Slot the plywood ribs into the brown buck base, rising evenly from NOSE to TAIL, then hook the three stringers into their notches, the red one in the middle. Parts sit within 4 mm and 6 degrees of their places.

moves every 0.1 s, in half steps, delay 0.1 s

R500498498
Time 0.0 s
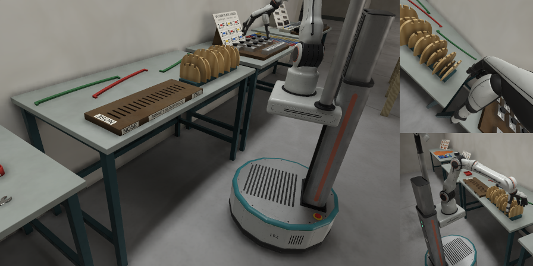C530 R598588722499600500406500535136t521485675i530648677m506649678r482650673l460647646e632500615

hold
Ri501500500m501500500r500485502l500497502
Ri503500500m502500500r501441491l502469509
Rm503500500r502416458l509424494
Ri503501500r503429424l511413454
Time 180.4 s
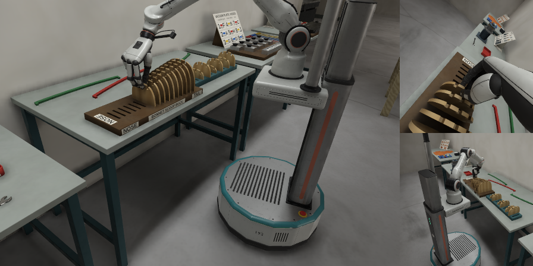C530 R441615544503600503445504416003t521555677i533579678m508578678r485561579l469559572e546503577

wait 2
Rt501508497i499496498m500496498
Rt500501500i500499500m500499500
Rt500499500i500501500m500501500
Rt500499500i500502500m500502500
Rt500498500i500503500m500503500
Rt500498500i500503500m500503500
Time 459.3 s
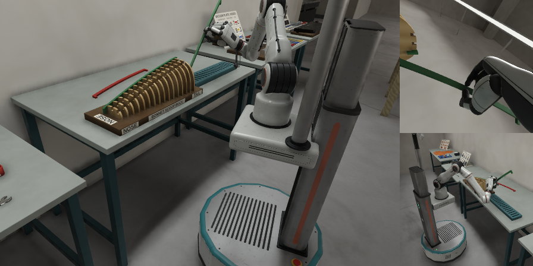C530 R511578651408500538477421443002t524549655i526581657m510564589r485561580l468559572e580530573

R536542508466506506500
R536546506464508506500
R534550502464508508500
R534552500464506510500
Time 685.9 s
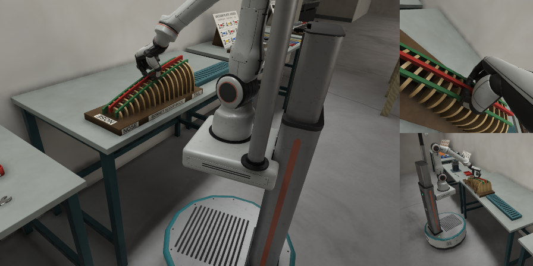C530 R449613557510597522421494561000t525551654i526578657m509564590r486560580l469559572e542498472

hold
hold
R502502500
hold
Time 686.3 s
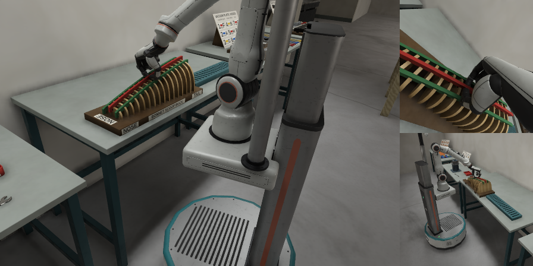C530 R449613557510597522421494561000t525551654i526578657m509564590r486560580l469559572e542498472

hold
R500498500
hold
hold
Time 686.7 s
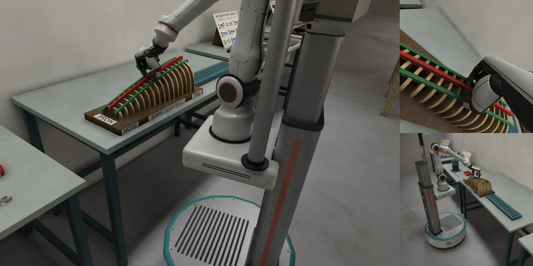C530 R449613557510597522421495561000t525551654i526578657m509564590r486560580l469559572e542498472

hold
R502500500t500504498i501496498r500501499
Rt500501500i500499500r500501500
R502500500t500499500i500501500r500499500
Rt500498500i500501500r500499500
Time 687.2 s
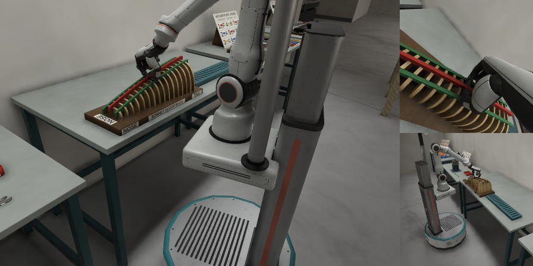C530 R449613557510597522421494561000t525551654i526579657m509564590r486560580l469559572e542498472

Rt500497500i500502499
Rt500497500i500502499
Rt500493501i499507499m500499503r500499502l500499502
R502500500t500493501m500499508r500499505l501498505
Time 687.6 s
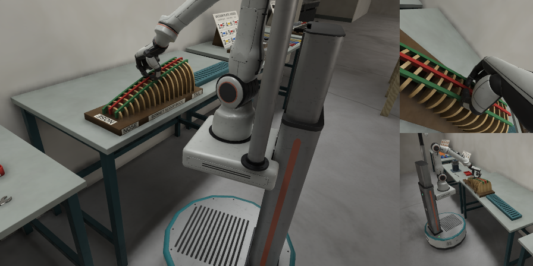C530 R449613557510597522421494561001t524550653i526581656m509564590r486559580l469559572e542498472

Rt500493501m500499508l500498504
Rt500494502m500500509r500499509l501498507
Rt500494502m500499507
Rm500498505r500499506l501500504
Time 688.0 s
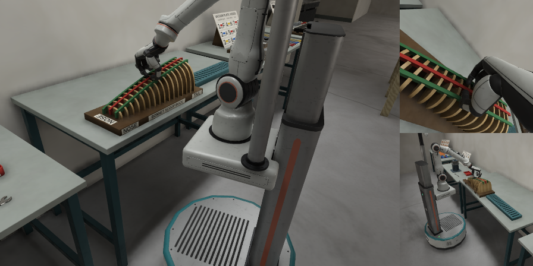C530 R449613557510597522421494561008t525545653i525587656m509562598r486558586l469557578e542498472

R504500500m500500503r500500503l501500502
R504498498t500496502m500500503r500500503l500500503
R502496498t500497502
R502496500t499497502l500500502
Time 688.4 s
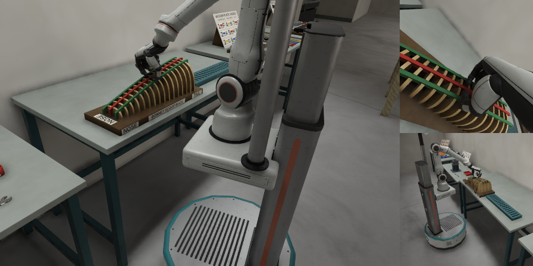C530 R449613557510597522421495561010t525543654i525587656m509561604r486557593l470556582e542498471

R500494500t499499502
R500490498
R500486498t500501500
R500482496t500504499
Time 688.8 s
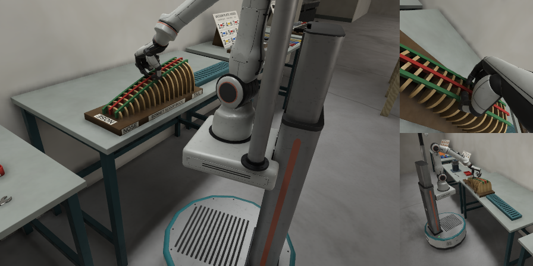C530 R449611556510597522421494561012t524541656i525587656m509561605r486557594l469556584e543499470

R498476494t501505498
R496466492
R493458488
R489462481t500501500
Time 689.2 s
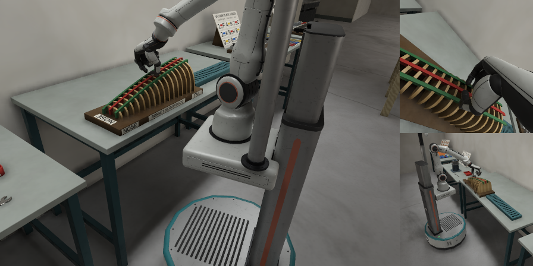C530 R448606555510597522421494561007t524545655i525587656m509561605r486557594l469556584e546499469

R482470471
R472486458498500498500
R461502446
R452514435498500498500
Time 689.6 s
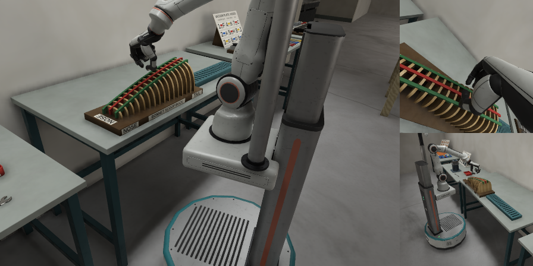C530 R444600548510597522421494561007t524546655i525587656m509561605r486557594l469556584e549499468

R446518423498500498500
R443520419498500498500
R443520417496500498500
R443520419
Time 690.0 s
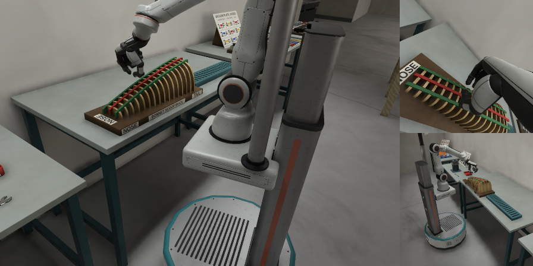C530 R433603532512597522421496561006t524546655i525587656m509561605r486557594l469556584e544498473

R443520419496498498500
R444520421
R446518425496500498500
R456514436
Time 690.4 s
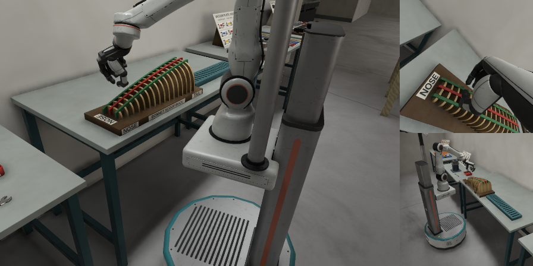C530 R419608512514597521421498561006t524546655i525587656m509561605r486557594l469556584e530498475

R465512448
R474508461
R483506475
R493502488
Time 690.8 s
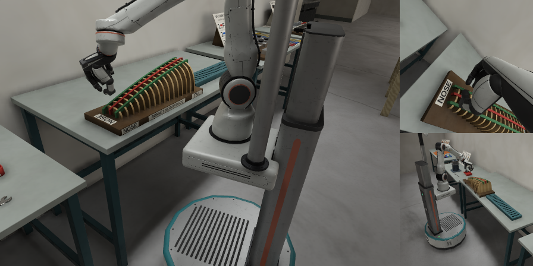C530 R412611501514597520421499562006t524546655i525587656m509561605r486557594l469556584e524499475

R498500496
R500498500
R502498502498500500500
hold
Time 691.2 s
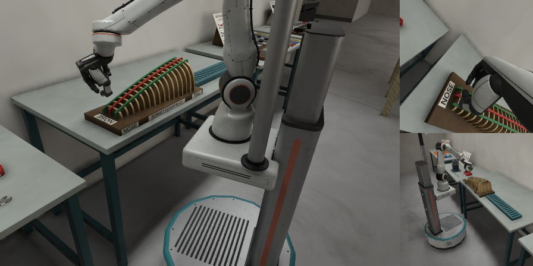C530 R411611500514597519421499561006t524546655i525587656m509561605r486557594l469556584e523499475

hold
hold
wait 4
R504522502t500503500i500497500
R504546502t500504500i501496500
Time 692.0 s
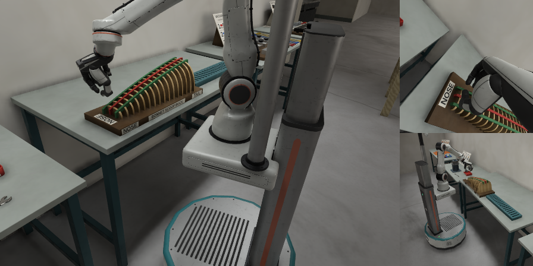C530 R411611500514597519421500562006t524546655i525587656m509561605r486557594l469556584e523499475

R504568504t500504500i501496500
R504578504500498500500t500503500i501495500
R504574504t500503500
R504564504t500503500i500496500
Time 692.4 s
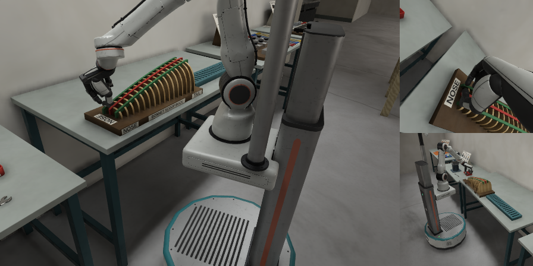C530 R411625500515597519421500561000t525551655i526583656m509561606r486557594l469556584e515501475

R504548504t500499500i499500500
R506530504t500501499i500498499m500501497r500500498l501500498
R504512504t500501500i500499500m499501500r499500500l501500500
R502504502t500502499m499500500r500500499
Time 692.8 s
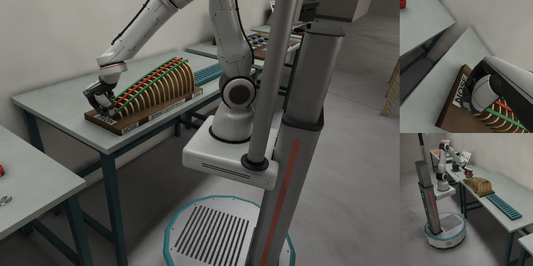C530 R412636501515597519421500561000t525552655i526580656m509562605r486557593l470556584e509503475

Ri500499500m500500498r500500497l500500498
Rt500501500i500499500m500500501r500500501l500500501
Rt500501500i500498499m500500499r499500500l500499500
Rt500501500m500500498r500501498l500500498
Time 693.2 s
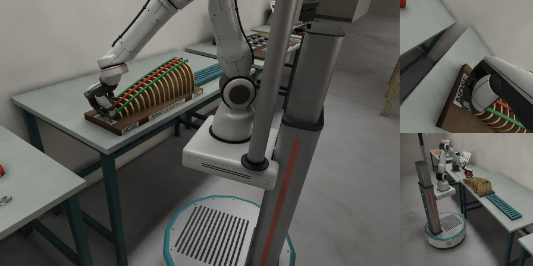C530 R412637501514597519421500561000t525554654i526579656m509562604r486557592l470556583e508503475

Ri500500501m500500501r500500501l500500501
Rt500500501i500501501
R502498502
R502498506
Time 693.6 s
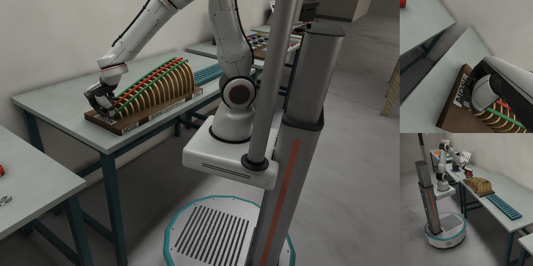C530 R412637501514597519421500561000t525554655i526579657m509561605r486557594l469556585e509503475

R502498508500502502500l501500500
R504498508
R506498506
R504498506
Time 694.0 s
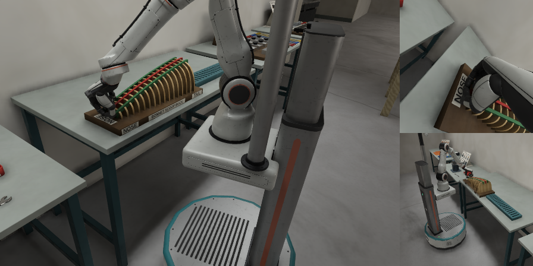C530 R412636503514597519421499562000t525554655i526579657m509561605r486557594l470556585e509503475

R504498504
R504500504
R506500504
R506500506
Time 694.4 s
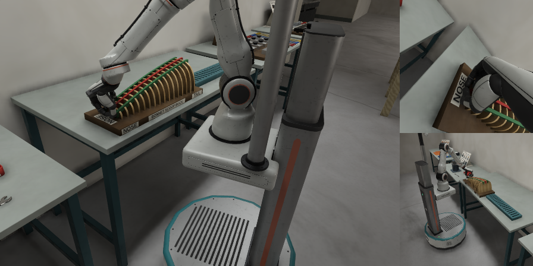C530 R413636503514597519421499562000t525554655i526579657m509561605r486557594l470556585e509503475

R504498506
hold
R504498504
hold
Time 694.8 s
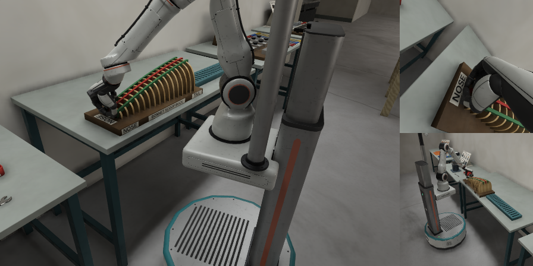C530 R413636504514597519421499562000t525554655i526579657m509561605r486557594l470556585e510503475

R504498504
hold
R504500504
hold
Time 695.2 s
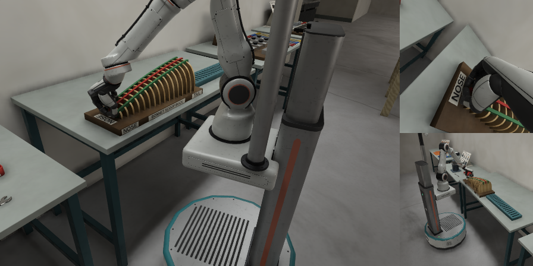C530 R414636505514597519421499561000t525554655i526579657m509561605r486557594l470556585e510502475

R502498504
R502498504
hold
Rt499500499
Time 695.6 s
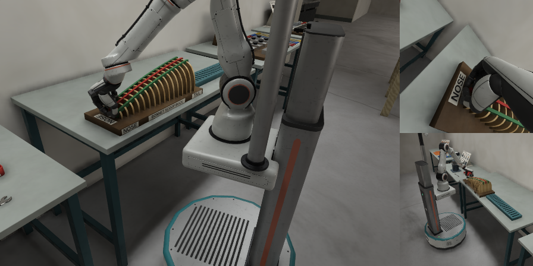C530 R414636505514597519421499561000t525554655i526579657m509561605r486557594l470556585e510502475

Ri499500500
hold
R502498502t498500500
hold
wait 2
